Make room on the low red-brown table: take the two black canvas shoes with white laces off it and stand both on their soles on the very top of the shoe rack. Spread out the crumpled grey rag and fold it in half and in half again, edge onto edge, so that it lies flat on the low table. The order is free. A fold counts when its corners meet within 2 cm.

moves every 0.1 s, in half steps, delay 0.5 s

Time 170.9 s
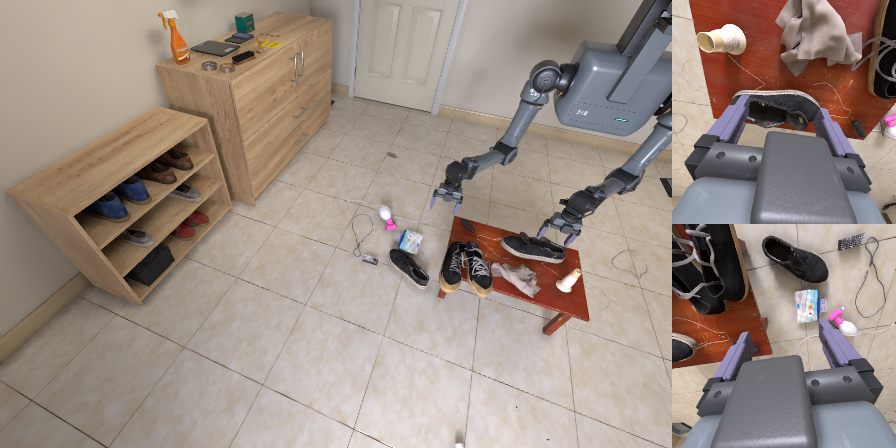C546 R632748513500600500408500538094e705704566 L736746468500600500408500538094e812703516

hold
B502497500
B506490500
B511480500
B516470500
B521461500
B525454500
B528449500
B530446499
B530444499
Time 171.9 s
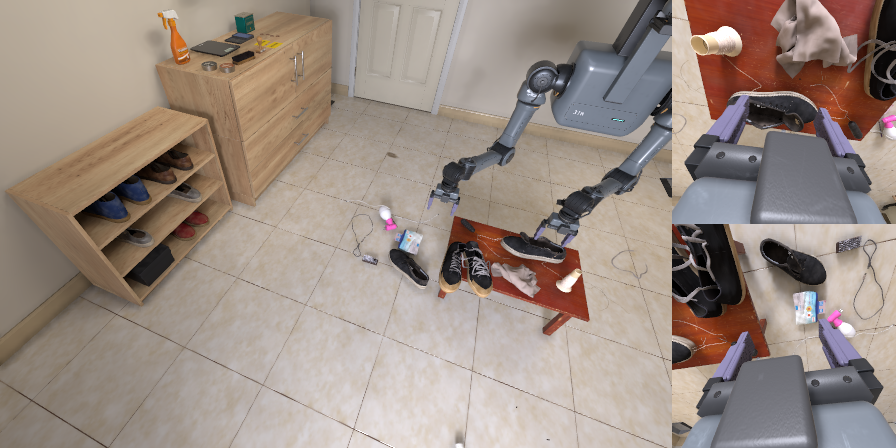C546 R625749512500600500408500538094e696704565 L729746467500600500408500538094e803703515

B530445500
B529447500
B527451500
B524456500
B520463500
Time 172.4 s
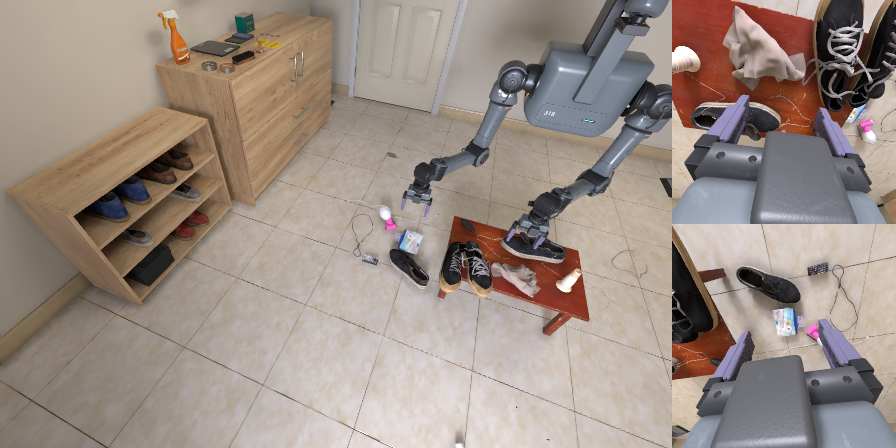C546 R591748508500600500408500538094e663704562 L695746463500600500408500538094e770703512

B515472500
B510482500
B505491500
hold
hold
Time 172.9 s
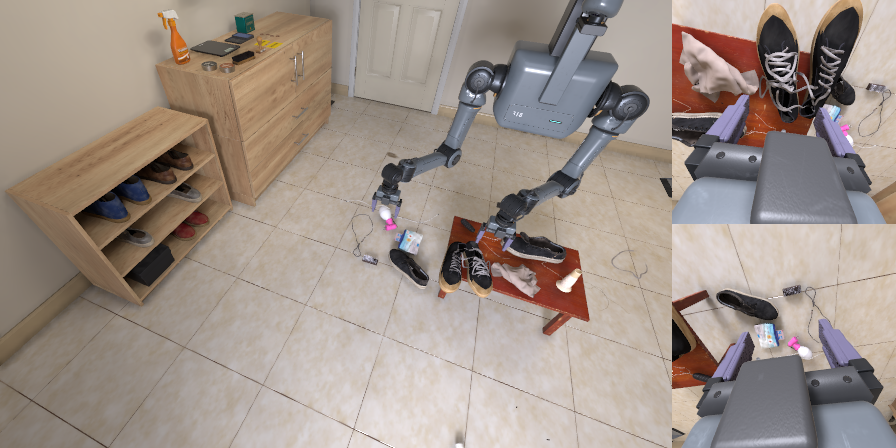C546 R560748505500600500408500538094e634704558 L664746460500600500408500538094e741703508

hold
hold
hold
R510502493 L506500500500498500500
R533508486 L523502504499496501500
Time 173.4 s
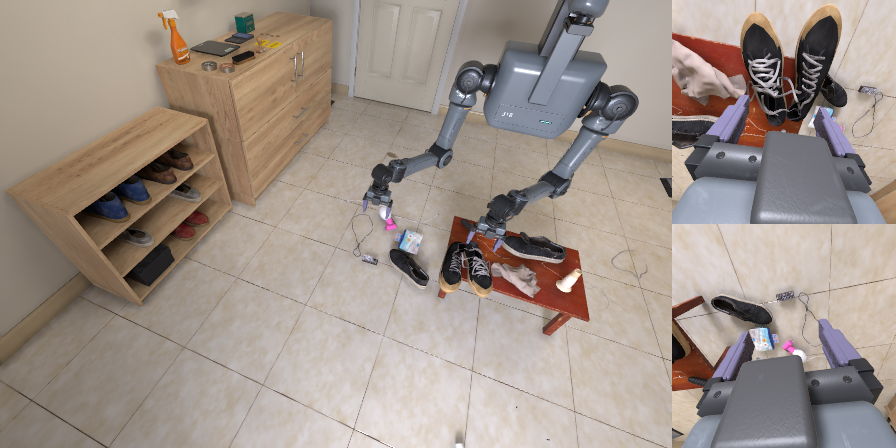C546 R556748505500600500408500538094e628704558 L659746459500600500408500538094e735703508

R563514477497498500500 L544504506497494500500
R585518468496498501500 L558504509497492500500
R595520461496498501500 L563504510496490501500
R596520460496498501500 L562504511496490501500
R595520458496498501500 L560504509496490501500
